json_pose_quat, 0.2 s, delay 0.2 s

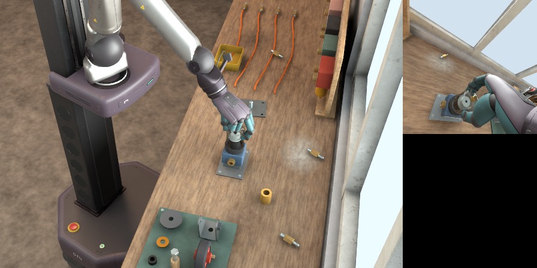R 530 14 138, 0 -1 -100, 100 4 0, 43, tips 12 17 124, 25 76 125, 7 76 125, -10 43 56, -22 42 51. Base. Camera 1037 -911 1179, -39 58 -71, 82 57 1
{"arm": {"position": [0.530, 0.014, 0.138], "rotation": [0.003, 0.694, 0.720, -0.003], "gripper": 0.043, "thumb": [0.012, 0.017, 0.124], "index": [0.025, 0.076, 0.125], "middle": [0.007, 0.076, 0.125], "ring": [-0.010, 0.043, 0.056], "little": [-0.022, 0.042, 0.051]}, "base": [0.000, 0.000, 0.000]}

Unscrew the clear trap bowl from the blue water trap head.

{"arm": {"position": [0.528, 0.015, 0.137], "rotation": [-0.003, 0.460, 0.888, -0.004], "gripper": 0.028, "thumb": [0.019, 0.051, 0.114], "index": [0.022, 0.057, 0.121], "middle": [0.007, 0.058, 0.120], "little": [-0.021, 0.041, 0.051]}}
